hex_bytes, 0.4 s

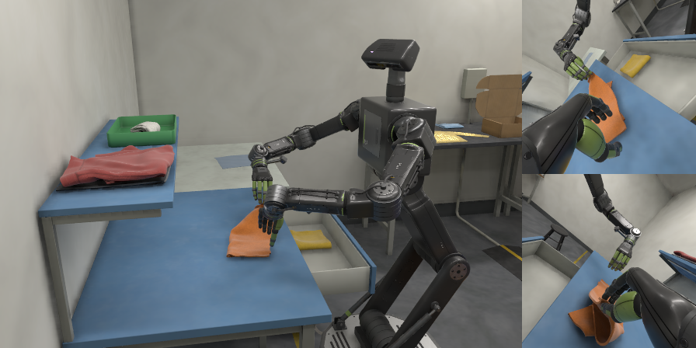R 14 642 1611, 2 91 -41, 14 -41 -90, 2, tips 15 38 125, 21 56 126, 3 55 125, -13 50 122, -28 51 109. L 28 660 1341, -16 98 11, -4 10 -99, 51, tips 15 -14 124, 21 -79 125, 4 -80 125, -13 -80 121, -28 -82 110. Base. Camera 1574, 0 31 95, 100 1 0

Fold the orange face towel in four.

7FF7FC7FF800800800FFF8008008008008008008008008008008008008008008007756EE9ED7C77F58337007FF80F8008017EE8007FF7E48028007F48008017F3800800800800
